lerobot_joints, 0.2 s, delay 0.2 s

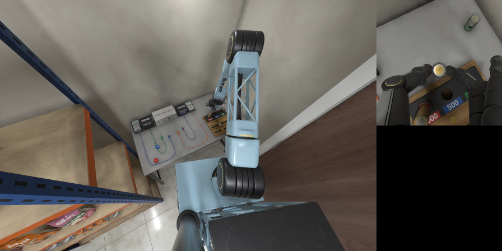R joints 13 58 1 109 10 -18 81, 770 -166 883, 48 -15 -86, -25 -97 3, 24, tips 0 -25 175, 30 108 170, 0 22 177, -30 108 170. Torso joints 691. Base. Camera 8 192 1827, 52 -7 -85, -14 -99 0
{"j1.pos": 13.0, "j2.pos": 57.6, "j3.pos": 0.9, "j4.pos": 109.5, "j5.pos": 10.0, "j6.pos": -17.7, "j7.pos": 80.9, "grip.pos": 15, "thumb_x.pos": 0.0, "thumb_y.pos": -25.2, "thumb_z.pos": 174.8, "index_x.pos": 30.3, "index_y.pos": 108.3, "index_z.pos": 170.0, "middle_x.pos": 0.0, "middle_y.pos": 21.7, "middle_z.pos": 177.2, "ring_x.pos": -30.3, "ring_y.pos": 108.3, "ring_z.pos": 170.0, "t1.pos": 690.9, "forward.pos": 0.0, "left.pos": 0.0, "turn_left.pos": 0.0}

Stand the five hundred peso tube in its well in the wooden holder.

{"j1.pos": 2.6, "j2.pos": 54.6, "j3.pos": -7.5, "j4.pos": 116.8, "j5.pos": 30.8, "j6.pos": -19.6, "j7.pos": 87.5, "grip.pos": 6, "thumb_x.pos": 0.0, "thumb_y.pos": -8.6, "thumb_z.pos": 169.0, "index_x.pos": 30.3, "index_y.pos": 103.5, "index_z.pos": 173.0, "middle_x.pos": 0.0, "middle_y.pos": -4.4, "middle_z.pos": 166.2, "ring_x.pos": -30.3, "ring_y.pos": 103.6, "ring_z.pos": 173.0, "t1.pos": 690.0, "forward.pos": 0.1, "left.pos": 0.0, "turn_left.pos": 0.0}
